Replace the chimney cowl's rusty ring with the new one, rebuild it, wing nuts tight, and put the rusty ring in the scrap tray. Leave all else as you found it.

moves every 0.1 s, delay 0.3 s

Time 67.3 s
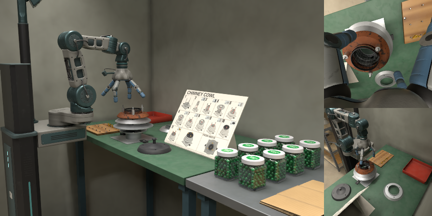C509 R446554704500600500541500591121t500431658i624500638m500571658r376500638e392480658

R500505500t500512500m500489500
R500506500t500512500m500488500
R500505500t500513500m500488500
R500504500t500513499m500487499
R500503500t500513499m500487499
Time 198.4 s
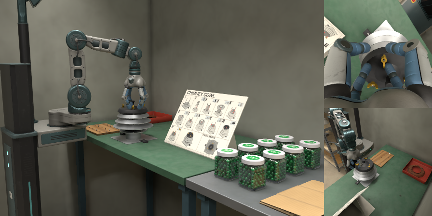C509 R466561680500600500438500579052t500465657i535500658m500536658r464500657e399479662

R490500477m500495499
R480501486500500500500m500494498e480499488
R474501498m500495498
R477500512m500499500
R487500523m500502501
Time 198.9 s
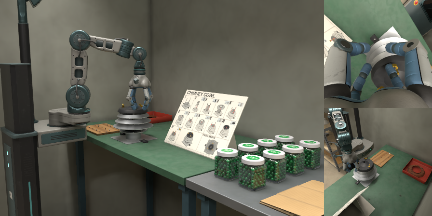C509 R471561672500600500438500579054t500465657i535500658m500538658r464500657e401479662

R502501525m500505502
R514501520m500508503
R523501510m500508503
R526500498m500505501
R519500484
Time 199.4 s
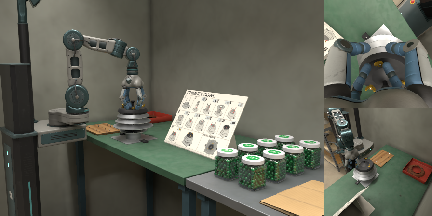C509 R463561678500600500438500579045t500464657i535500658m500529655r464500657e396479660

R508500476
R494500477m500496499
R483500482m500493499
R475501494m500493499
R474501506m500495499
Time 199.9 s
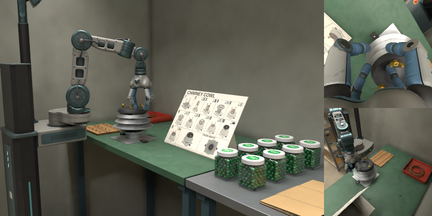C509 R473561675499600500438500578059t500464657i535500658m500542659r464500657e404480662

R483501519
R495500525m500504501
R510501522m500506501
R521500515m500507502
R525500502m500506501
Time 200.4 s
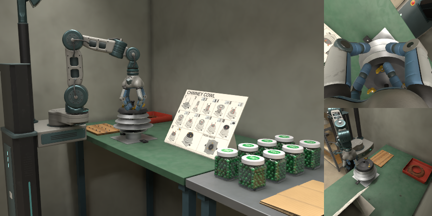C509 R463561674500600500439500579046t500464657i535500658m500529656r464500657e394479659

R522501489m500502501
R511501478m500499500
R499500475m500496499
R487500480m500494499
R476501488m500493498
